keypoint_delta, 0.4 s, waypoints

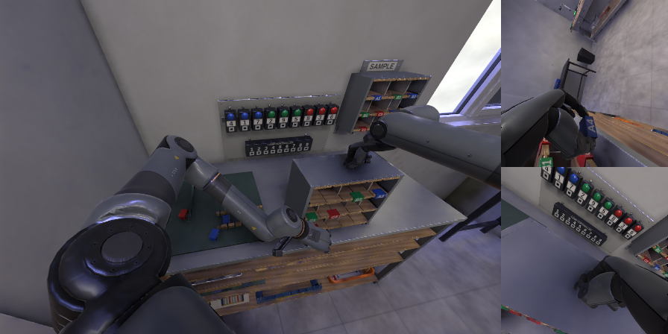R 357 364 451, -3 99 -16, -5 16 99, 0, tips 37 65 99, 25 44 63, 6 40 65, -13 37 59. L 236 586 307, 28 87 41, -90 8 43, 16, tips 16 -24 123, 25 -68 124, 6 -45 64, -14 -43 57. Base. Head 37 38. Camera 644, 0 61 79, 100 0 0

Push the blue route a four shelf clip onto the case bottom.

R500528503505497489505499488t499485515i500499500m500500500r500500501 L615519511455502497433504531t503487497i499513496m500500501r500501501 B500500500
